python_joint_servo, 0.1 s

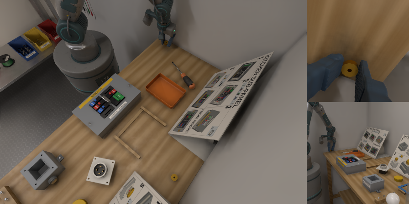R joints -41 20 122 20 35 -75, 341 339 32, -7 19 -98, -98 -19 4, 24. Torso joints 103. Base. Camera 781 -261 713, -30 34 -89, 76 65 -1
arm.servo_j([-0.724, 0.347, 2.133, 0.347, 0.613, -1.314])
arm.gripper.move(0.024)
torso.move(0.103)
base.move(0.000, 0.000, 0.000)

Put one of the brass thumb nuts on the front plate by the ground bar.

arm.servo_j([-0.720, 0.253, 2.092, 0.294, 0.743, -1.255])
arm.gripper.move(0.012)
